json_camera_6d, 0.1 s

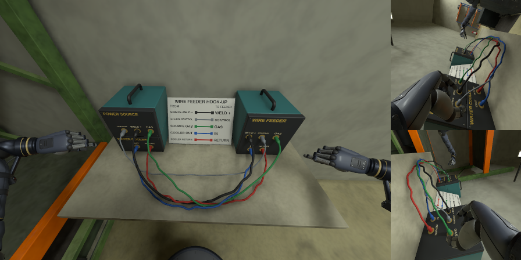R 479 116 532, -29 0 96, -90 -33 -27, 28, tips 16 17 124, 15 77 125, 6 43 74, -10 40 66, -22 39 60. L -441 70 539, 36 14 92, -91 29 30, 29, tips 15 -17 124, 15 -77 125, 6 -43 74, -10 -40 66, -22 -39 60. Base. Head 0 42. Camera 635, 0 -74 -67
{"right": {"position": [0.479, 0.116, 0.532], "rotation": [-0.315, 0.944, -0.094, -0.904, -0.329, -0.273], "gripper": 0.028, "thumb": [0.016, 0.017, 0.124], "index": [0.015, 0.077, 0.125], "middle": [0.006, 0.043, 0.074], "ring": [-0.010, 0.040, 0.066], "little": [-0.022, 0.039, 0.060]}, "left": {"position": [-0.441, 0.070, 0.539], "rotation": [0.228, 0.945, -0.236, -0.906, 0.295, 0.303], "gripper": 0.029, "thumb": [0.015, -0.017, 0.124], "index": [0.015, -0.077, 0.125], "middle": [0.006, -0.043, 0.074], "ring": [-0.010, -0.040, 0.066], "little": [-0.022, -0.039, 0.060]}, "base": [0.000, 0.000, 0.000], "head": [0.001, 0.733]}

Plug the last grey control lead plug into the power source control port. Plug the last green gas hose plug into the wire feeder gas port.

{"done": true}
